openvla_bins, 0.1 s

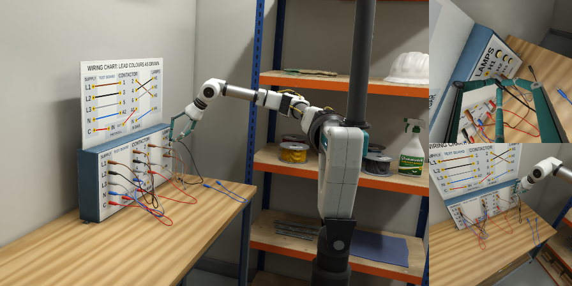R -184 -16 1909, -57 72 39, 74 66 -14, 15, tips 0 -20 200, 10 3 196, -10 3 196. Base. Camera 1525, 5 -97 -24

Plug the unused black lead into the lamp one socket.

128 128 128 128 128 128 0 128 128 128 128 128 128 128 128 128 128 128 128
